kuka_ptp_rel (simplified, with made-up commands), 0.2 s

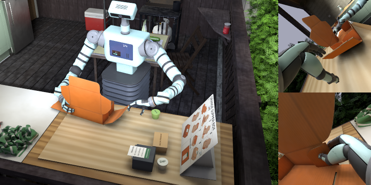R joints 30 22 -12 73 110 -47 19, 582 -104 57, 2 97 -22, 100 -1 5, 1, tips 15 37 102, 17 50 105, 4 51 104. L joints 35 59 -16 80 140 -82 -41, 520 302 130, 16 -39 -91, -33 85 -42, 70, tips 13 2 104, 18 -80 106, 3 -81 105. Torso joints 305. Base. Camera 1875 839 1263, -77 -30 -56, -38 92 4

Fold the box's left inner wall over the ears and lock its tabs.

R: PTP_REL {A1 0.09, A2 -0.04, A3 0.01, A4 -0.14, A5 0.02, A6 -0.02, A7 -0.05}
R: GRIP(0.0)
L: PTP_REL {A1 -0.36, A2 -0.62, A3 -0.05, A4 -0.40, A5 -0.43, A6 0.18, A7 -0.73}
L: GRIP(70.2)
